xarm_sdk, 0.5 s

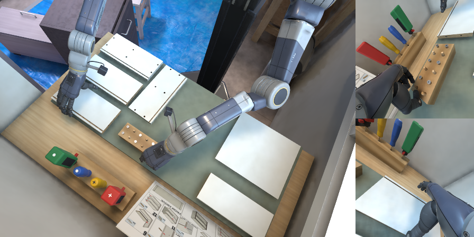R 636 -282 82, 4 5 -100, 100 0 4, 96, tips 15 -26 115, 21 121 114, 4 122 115, -12 122 112, -29 118 91. L 653 78 70, 0 0 -100, -85 52 0, 10, tips 18 -30 106, 18 -65 108, 6 -43 74, -10 -40 66, -21 -39 60. Base. Camera 749 179 840, -33 -14 -93, -56 83 7
right.set_servo_cartesian([636.2, -282.5, 82.2, 177.8, -2.9, 90.2])
right.set_gripper_position(850)
right.move_thumb(14.7, -25.9, 114.5)
right.move_index(21.0, 120.9, 114.5)
right.move_middle(3.9, 121.8, 115.3)
right.move_ring(-12.5, 122.1, 111.8)
right.move_little(-28.8, 118.3, 90.8)
left.set_servo_cartesian([652.6, 78.1, 70.3, 179.9, 0.0, -121.4])
left.set_gripper_position(85)
left.move_thumb(17.6, -29.5, 106.3)
left.move_index(17.7, -64.7, 107.8)
left.move_middle(6.5, -43.5, 74.3)
left.move_ring(-9.7, -40.1, 66.3)
left.move_little(-21.2, -39.0, 59.9)
base.move(0.0, 0.0, 0.0)

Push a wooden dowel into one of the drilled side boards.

right.set_servo_cartesian([636.1, -282.5, 82.2, 177.8, -2.9, 90.2])
right.move_thumb(15.4, -27.8, 113.3)
right.move_index(21.0, 121.1, 114.4)
right.move_middle(3.9, 122.0, 115.3)
right.move_little(-29.0, 119.0, 90.0)
left.set_servo_cartesian([651.8, 78.0, 68.9, 179.9, 0.0, -121.4])
left.set_gripper_position(18)
left.move_thumb(17.6, -34.5, 106.3)
left.move_index(18.7, -59.7, 107.8)
left.move_middle(6.6, -43.5, 74.6)
left.move_ring(-9.7, -40.1, 65.9)
left.move_little(-20.7, -39.1, 60.0)
base.move(-0.3, 0.0, 0.0)
